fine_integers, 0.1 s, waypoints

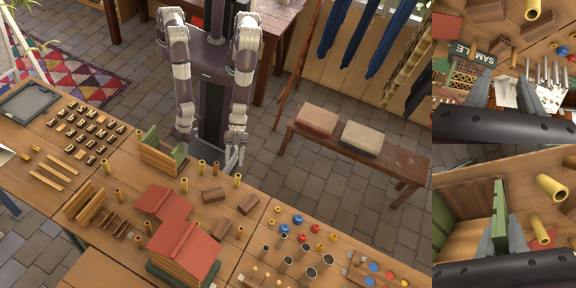R 460 127 140, 18 0 -98, 0 100 0, 18. L 457 379 226, 63 30 -71, -43 90 0, 44. Base. Camera 1193 628 1352, -55 -25 -80, -49 87 6
45976,12713,13971,41,29572,-37,1774,45679,37939,22623,-5261,23154,2128,4375,0,0,0

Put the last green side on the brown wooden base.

45918,12726,13079,39,29547,2,914,45610,37880,22680,-5201,23156,2175,4375,-81,-56,0
